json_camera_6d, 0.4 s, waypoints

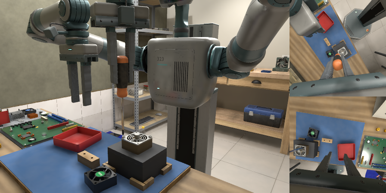R -196 10 645, 0 97 23, -77 -15 62, 50. L -56 -46 517, 0 97 23, 89 -10 45, 29. Base. Camera 340, 0 -97 -23
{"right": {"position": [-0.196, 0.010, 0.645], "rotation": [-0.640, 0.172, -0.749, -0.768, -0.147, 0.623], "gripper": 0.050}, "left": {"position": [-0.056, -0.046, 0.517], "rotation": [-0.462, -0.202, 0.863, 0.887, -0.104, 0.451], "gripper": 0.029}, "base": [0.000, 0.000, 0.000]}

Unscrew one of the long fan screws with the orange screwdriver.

{"right": {"position": [-0.196, 0.011, 0.645], "rotation": [-0.640, 0.172, -0.749, -0.768, -0.147, 0.623], "gripper": 0.050}, "left": {"position": [-0.057, -0.042, 0.517], "rotation": [0.559, -0.188, 0.807, 0.829, 0.126, -0.545], "gripper": 0.000}, "base": [0.000, 0.000, 0.000]}
